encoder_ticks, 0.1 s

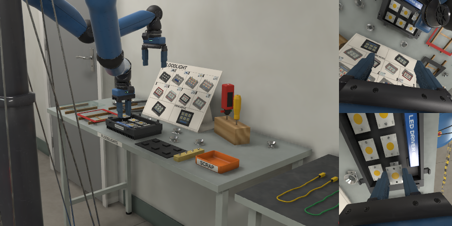R joints -33 27 55 0 -81 -41, 503 63 67, 0 0 -100, -96 26 0, 33. L joints -24 45 64 0 -109 24, 624 -21 292, 0 0 -100, 0 100 0, 94. Torso joints 816. Base. Camera -870 -1159 557, 79 56 -26, 58 -82 0
1667,2355,2670,2045,1121,1579,33,1780,2556,2778,2048,809,2316,94,816,0,0,2048

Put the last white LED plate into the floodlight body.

1667,2363,2634,2045,1148,1579,24,1780,2557,2778,2048,810,2316,94,816,0,0,2048
